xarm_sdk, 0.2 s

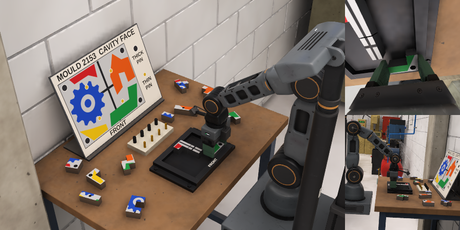R 325 10 42, 1 0 -100, 1 -100 0, 65. Base. Camera -335 1098 1165, 48 -63 -62, -80 -60 -2
arm.set_servo_cartesian([325.0, 10.0, 41.7, 180.0, -0.4, 0.4])
arm.set_gripper_position(589)
base.move(0.0, 0.0, 0.0)

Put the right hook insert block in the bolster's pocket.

arm.set_servo_cartesian([324.1, 9.5, 41.2, 180.1, -0.5, 0.4])
arm.set_gripper_position(727)
base.move(0.1, 0.0, 0.0)
